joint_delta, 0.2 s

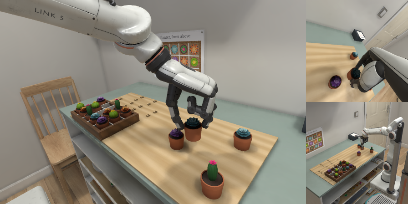R joints 10 -7 119 -44 48 41, 555 -151 122, 0 -1 -100, 71 -71 1, 28, tips 21 32 176, 22 100 178, 9 62 93, -14 58 83, -30 58 75. Torso joints 349. Base. Camera 201 -396 375, 61 70 -39, 72 -68 -10

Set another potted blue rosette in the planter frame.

R432475490468579523485t501507499i501494499m500501499r500501499l501500499 B500500500
